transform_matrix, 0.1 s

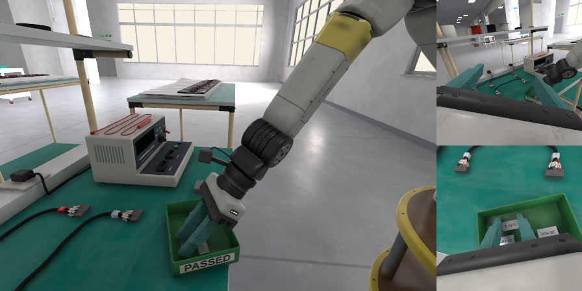R 743 -30 21, 58 24 -78, 37 -93 0, 34. L 538 236 326, 85 -51 -7, -51 -79 -34, 110. Camera 659 287 365, 6 -93 -37, -100 -8 3
right matrix: 0.723 0.373 0.581 0.743 0.289 -0.928 0.236 -0.030 0.627 -0.002 -0.779 0.021; gripper: 0.034
left matrix: -0.119 -0.506 0.854 0.538 -0.327 -0.793 -0.515 0.236 0.937 -0.341 -0.071 0.326; gripper: 0.110

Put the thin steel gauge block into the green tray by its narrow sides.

right matrix: 0.723 0.373 0.581 0.743 0.289 -0.928 0.236 -0.030 0.627 -0.003 -0.779 0.021; gripper: 0.047
left matrix: -0.120 -0.505 0.855 0.537 -0.328 -0.792 -0.514 0.236 0.937 -0.342 -0.071 0.326
